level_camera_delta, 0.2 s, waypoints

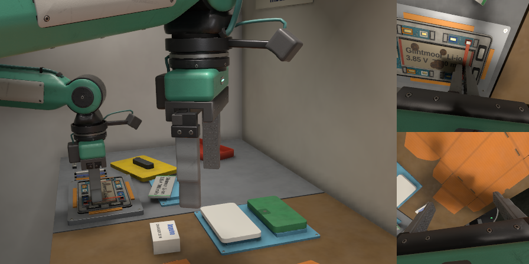R 0 159 443, 0 100 0, -21 0 -98, 110. L -218 323 798, 1 100 0, 28 0 -96, 5. Base. Camera 353, -1 24 97, 100 3 0

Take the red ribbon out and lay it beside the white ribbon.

R500500500 L501493500500500500499 B500500500
